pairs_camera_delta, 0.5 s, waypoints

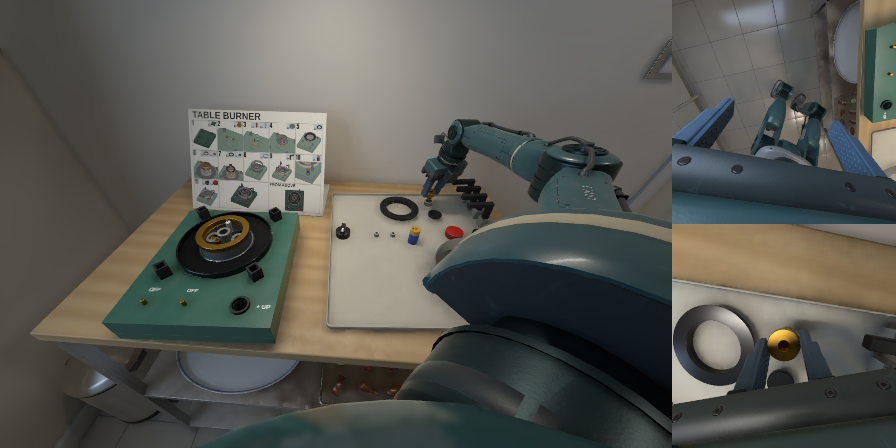R 298 -103 790, -10 60 80, 93 -22 28, 35. L -373 120 52, 0 77 64, 49 -56 67, 110. Base. Head -41 40. Camera 1336, 0 -77 -64

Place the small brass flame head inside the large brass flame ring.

R: position x=-113 y=-5 z=-69 grip=-8 | L: position x=+0 y=+0 z=+0 | base forward=+0 left=+0 turn_left=+0.0
